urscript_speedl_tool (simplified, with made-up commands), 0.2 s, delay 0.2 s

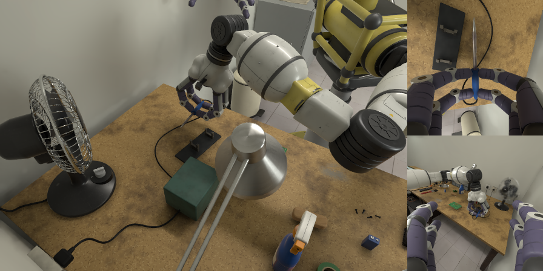R 72 362 1112, -7 24 -97, -98 -19 2, 202, tips 29 -117 235, 29 116 235, -29 116 235, -29 -116 235. L -23 644 767, -30 95 5, -84 -29 46, 12, tips 29 18 210, 29 -19 209, -29 -16 210, -29 19 210. Camera 718, 0 72 70, 100 0 0

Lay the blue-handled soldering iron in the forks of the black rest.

right: speedl(in_tool([0.000, 0.000, 0.000, 0.00, 0.00, 0.00]), a=5)
right: rq_move(0)
right: set_thumb([0.000, 0.000, 0.000])
right: set_index([0.000, 0.000, 0.000])
right: set_middle([0.000, 0.000, 0.000])
right: set_ring([0.000, 0.000, 0.000])
left: speedl(in_tool([0.103, -0.113, 0.012, 0.15, -0.26, 0.25]), a=5)
left: rq_move(255)
left: set_thumb([0.000, 0.000, 0.000])
left: set_index([0.000, 0.000, 0.000])
left: set_middle([0.000, 0.000, 0.000])
left: set_ring([0.000, 0.000, 0.000])
